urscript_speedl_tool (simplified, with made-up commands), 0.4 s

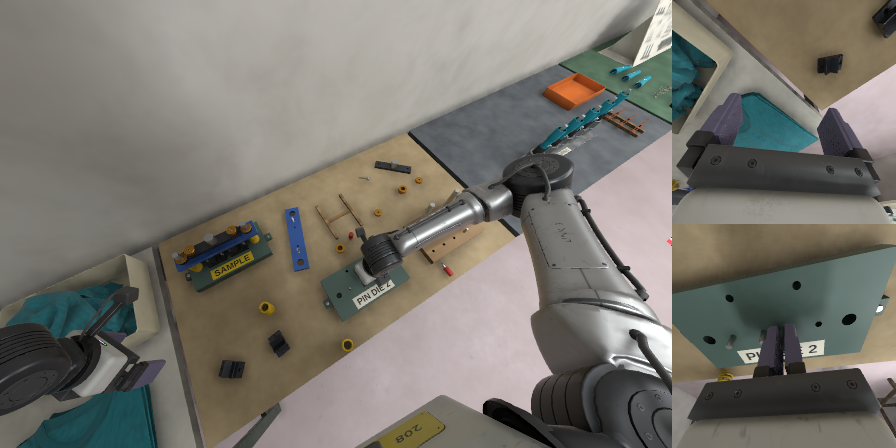R 100 647 170, 0 100 0, 86 0 51, 6. L -382 488 -27, 0 100 0, 90 0 -43, 94. Base. Head -24 62. Camera 700, 0 89 46, 100 0 0

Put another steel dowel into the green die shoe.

right: speedl(in_tool([-0.007, 0.006, 0.032, -0.01, -0.03, 0.00]), a=5)
right: rq_move(255)
left: speedl(in_tool([0.000, 0.000, 0.000, 0.00, 0.00, 0.00]), a=5)
left: rq_move(0)
set_base([0.000, 0.000, 0.000])
set_head([0.00, 0.00])
